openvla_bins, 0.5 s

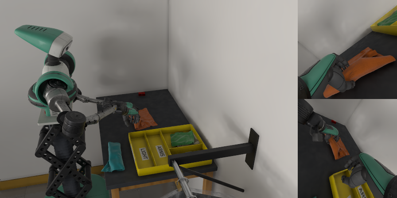R -115 147 1736, 7 84 54, 55 -49 68, 26, tips 15 26 124, 21 68 125, 4 67 125, -13 68 122, -28 69 109. L -106 118 1994, 42 71 56, -84 54 -6, 41, tips 16 -14 124, 21 -70 126, 3 -69 126, -12 -67 122, -28 -64 110. Base. Camera 1069, -3 -88 -47

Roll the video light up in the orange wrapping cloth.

128 128 128 128 128 128 69 128 128 128 128 128 128 128 128 128 128 128 128 128 128 128 131 126 128 107 102 176 69 127 132 129 128 127 128 128 128 128 128 128 128 128 128 128 128 128 128
